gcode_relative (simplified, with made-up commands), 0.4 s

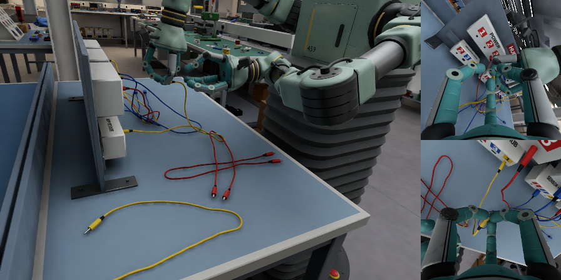R 596 -67 184, 18 -1 -98, 5 -100 2, 3, tips 0 -13 132, 4 4 132, -8 6 131. L 536 -6 214, 99 -14 -10, 10 -2 100, 25, tips 0 21 147, 18 -10 146, -18 -10 146. Base. Camera 791 623 384, -41 -79 -46, -90 42 8

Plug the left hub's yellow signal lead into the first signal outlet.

T1 G91 G1 X1.9 Y-2.2 Z1.8 A0.3 B-0.3 C-1.1 S0.1
T1 M100 (middle) -0.7 -1.2 0.2
T2 G91 G1 X-1.6 Y-15.3 Z-0.1 A0.0 B0.0 C0.0 S25.1
